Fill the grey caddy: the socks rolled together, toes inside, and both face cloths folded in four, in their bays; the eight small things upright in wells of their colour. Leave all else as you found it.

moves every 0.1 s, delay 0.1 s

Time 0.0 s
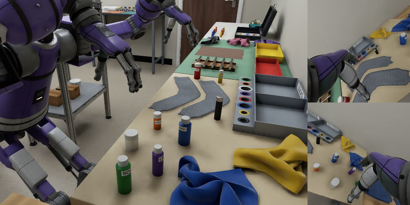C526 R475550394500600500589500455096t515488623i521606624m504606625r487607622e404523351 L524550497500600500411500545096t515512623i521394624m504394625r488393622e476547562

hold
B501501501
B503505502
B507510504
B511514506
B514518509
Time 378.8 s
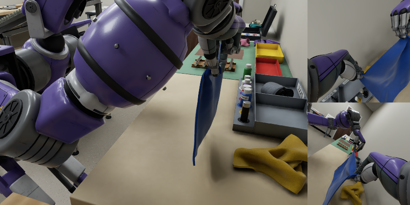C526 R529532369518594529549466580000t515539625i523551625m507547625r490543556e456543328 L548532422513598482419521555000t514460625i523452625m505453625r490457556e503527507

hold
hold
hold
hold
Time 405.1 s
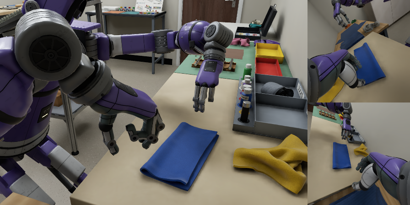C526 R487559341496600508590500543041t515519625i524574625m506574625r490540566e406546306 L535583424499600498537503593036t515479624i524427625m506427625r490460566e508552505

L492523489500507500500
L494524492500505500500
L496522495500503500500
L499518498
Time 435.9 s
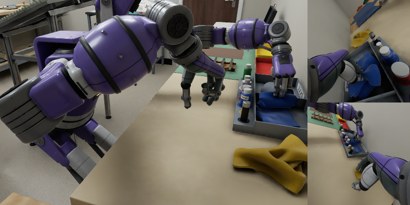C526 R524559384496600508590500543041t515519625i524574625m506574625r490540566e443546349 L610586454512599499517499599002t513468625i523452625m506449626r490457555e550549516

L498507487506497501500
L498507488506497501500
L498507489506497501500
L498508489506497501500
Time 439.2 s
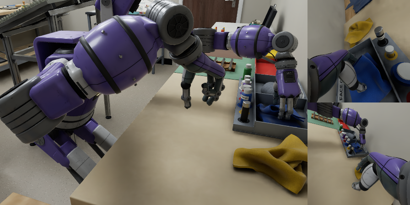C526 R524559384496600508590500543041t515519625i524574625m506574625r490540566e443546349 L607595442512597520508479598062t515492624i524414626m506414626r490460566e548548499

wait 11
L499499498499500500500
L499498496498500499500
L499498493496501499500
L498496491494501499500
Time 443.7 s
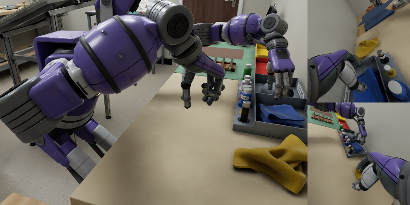C526 R524559384496600508590500543041t515519625i524574625m506574625r490540566e443545349 L599579441506600495505504600062t515492624i524414626m506414626r490460566e550548518

L498521499501502503500
L498521500501501502500
L500520500
L500519500
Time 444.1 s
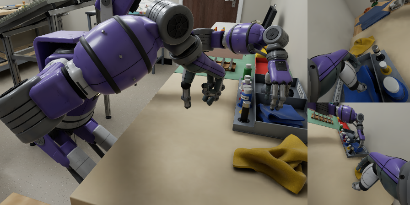C526 R524559384496600508590500543041t515519625i524574625m506574625r490540566e443545349 L598589441500600497508503600062t515492624i524414626m506414626r490460566e550554515

L500515500
L500512500
L500508499
L500506499
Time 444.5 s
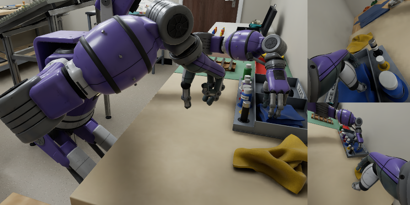C526 R524559384496600508590500543041t515519625i524574625m506574625r490540566e443545349 L598596441500600497508503600062t515492624i524414626m506414626r490460566e550557515

L500503500
hold
hold
L500501500i500501500
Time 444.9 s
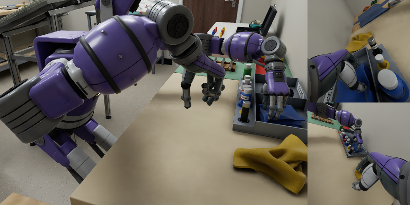C526 R524559384496600508590500543041t515519625i524574625m506574625r490540566e443545349 L598597441500600497508503600062t515492624i523414626m506414626r490460566e550557515

L500502500
L500502500
L500502500
L500502500
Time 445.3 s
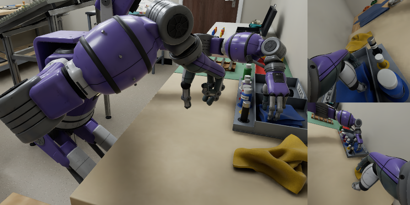C526 R524559384496600508590500543041t515519625i524574625m506574625r490540566e443545349 L598597441500600497508503600062t515492624i523415626m506414626r490460566e550557515

L500503500i501499500
L500503500
L500502500
L500502500
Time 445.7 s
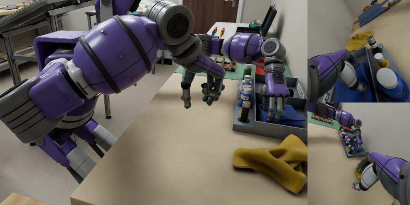C526 R524559384496600508590500543041t515519625i524574625m506574625r490540566e443545349 L598598441500600497508503600062t515492624i524414625m506414626r490460566e550558515

hold
L500502500
L500502500i499500500
hold
L500502500
hold
Lt500501501
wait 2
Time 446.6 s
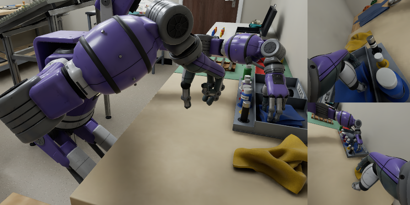C526 R524559384496600508590500543041t515519625i524574625m506574625r490540566e443545349 L598599440500600497508503600062t515492625i523414625m506414626r490460566e550558515

Lt500501500m500501500
L500499500t500496500i500503500m500503500r500500499
L500497500t501489499i500506500m500506499r500500497
L501494500t501484498i500508499m500508498
L501488500t501488499i500507500m500507499r500500497
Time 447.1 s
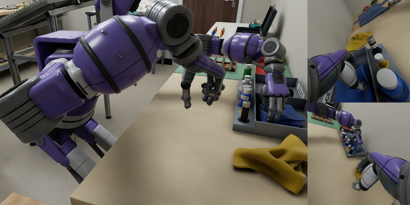C526 R524559384496600508590500543041t515519625i524574625m506574625r490540566e443545349 L598598440500600497508503600056t515488625i523417625m506417625r490460565e550558515

L500482500t500494499i500506500m500506500r500500497
L500479501i500505500m500505500r500500497
L500478501501500500500t499512501i500494500m500493501r500500504
L501477500t499515501i500489500m500489501
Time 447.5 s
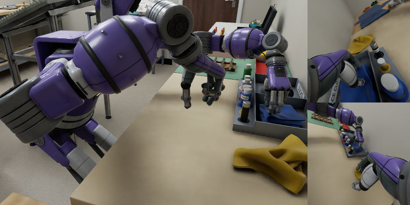C526 R524559384496600508590500543041t515519625i524574625m506574625r490540566e443545349 L598591441500600497508503600035t516476623i523426625m506426624r490460561e550555515

L501477500
L500477500
L500479500
L500482500m500499500
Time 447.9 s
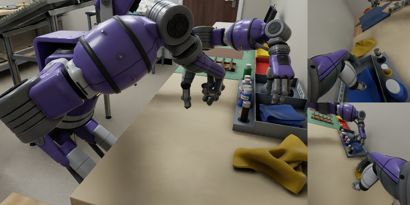C526 R524559384496600508590500543041t515519625i524574625m506574625r490540566e443545349 L598579441500600497508503600061t515491624i523415625m506415625r490460566e550548512

L500487500
L500491500
L501496500
hold
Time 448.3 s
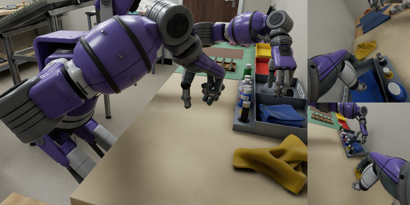C526 R524559384496600508590500543041t515519625i524574625m506574625r490540566e443545349 L598575441500600498508502600061t515491624i523415625m506415625r490460566e550546512

L500500500500501500500
hold
hold
R499500498 L497499496t500494500i500506500m500506500
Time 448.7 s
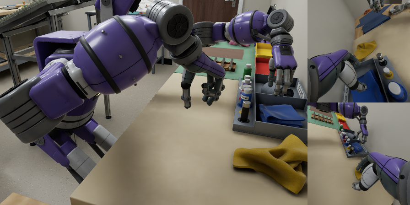C526 R524559384496600508590500543041t515519625i524574625m506574625r490540566e443545349 L598574441500600498509502600062t515491624i523415625m506415625r490460566e550546511

R498500495501501500500 L494497492t500489500i500512500m500511500
R497499491502502500500 L491495486499501499500t500488500i500512500m500512500e500495498
R496499487503502500500 L489494481499502498500t500489500i500511500m500512500
R494499484504502500500 L485493477499503498500t500496500i500505500m500505500
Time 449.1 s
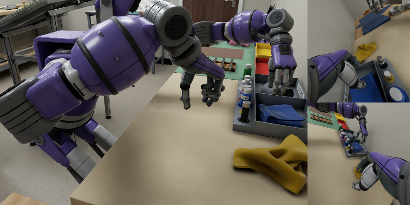C526 R524558382496599510591499542041t515519625i524574625m506574625r490540566e442546349 L596573437500600497509503600042t515482625i523425625m506425625r490460566e550545510

R494499482505503500500 L482492473499503498500t500497500i500504500m500504500
R493499480505504501500 L480492470499503498500t500500499i500501500m500501500
R493499479504503501500 L479493468498504498500t501493499i500503500m500504499r500500499
R493499479504503500500 L478496468499504498500t500498500i500501500m500501500r500500501
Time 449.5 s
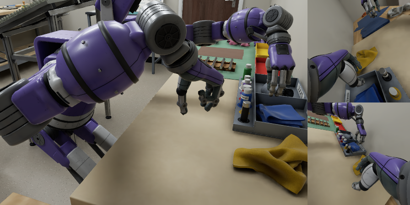C526 R521558375496599517592497538041t515519625i524574625m506574625r490540566e437547348 L589570426503600496514504599030t515477624i523432625m506431625r490460566e549543505

R493499479505504500500 L477501469500503500500t500496499i500502499m500503499r500499500
R492499479505504501500 L476505470500502501500t500501500i500499500m500499500r500500501
R492500480505503501500 L477508471500502501500e496499482
R493499480505503500500 L477508472501502502500t500502501
